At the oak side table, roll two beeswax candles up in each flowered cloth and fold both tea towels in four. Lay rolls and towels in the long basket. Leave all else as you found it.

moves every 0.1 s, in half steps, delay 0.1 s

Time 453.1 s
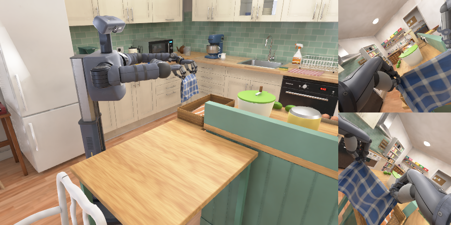C524 R523607646556583504583444498000t513539623i522545624m503548625r487547622l472549609e490576565 L546608684546582467429557542000t517465624i521451625m504457624r487453621l472451610e431586732

R503540500500498500500e497554497 L501546499
R504540499e496554496 L507544496
R507538496e496546493 L516538491
R507536493e496538493 L522530482500502500500
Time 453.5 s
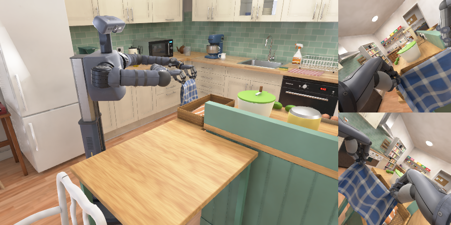C524 R524616647556583505583444500000t513539623i522545624m503548625r487547622l472549609e490588564 L546618685545583467428556542000t517465624i521451625m504457624r487453621l472451610e432589731

R513530485500504500500e496536490 L528520474501506499500
R520520478500508500500e496534487 L533510468501508499500
R525512474500510500500e499520487 L535504467500508500500
R526508472500512500500e500510492 L533504468500508500500
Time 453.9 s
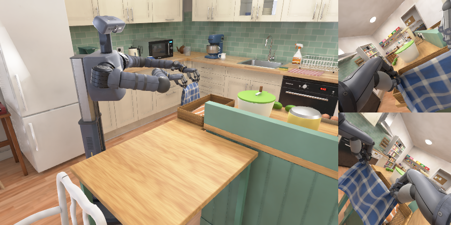C524 R527623643556583503583444496000t513539623i522545624m503548625r487547622l472549609e489597561 L553623678544583465431556545000t517465624i521451625m504457624r487453621l472451610e441595727

R526506472500514500500 L533504468500508500500
R526504472500514500500 L533504468500510500500
R526504472500512500500 L535502470500510500500e545510474
R528504471500510500500 L536502469500508500500e543508473
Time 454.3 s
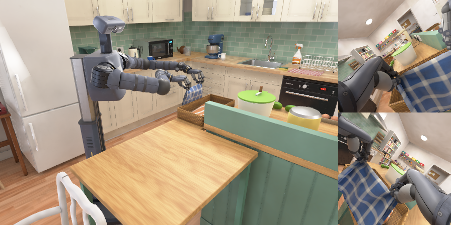C524 R533624636556583497582444488000t513539623i522545624m503548625r487547622l472549609e489598559 L561625671541583462434556550000t517465624i521451625m504457624r487453621l472451610e451598721

R528504471500510500500 L535504467501508499500e543510470
R528504471501510499500 L534506466501510499500e543512467
R526506472501508499500 L533504468500508500500e542510466
R528506474500508500500 L533504468500504500500e536506469
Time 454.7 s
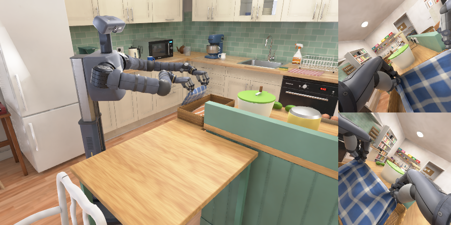C524 R539626630556583493581444482000t513539623i522546624m503548625r487547622l472549609e490598556 L568626664538583459438556555000t517465624i521451625m504457624r487453621l472451610e461601714

R528508474500508500500 L533508468e536506469
R525510474500506500500 L532510467e533506468
R525512474500504500500 L532512467e532506467
R526516472500504500500 L531514468e531506466
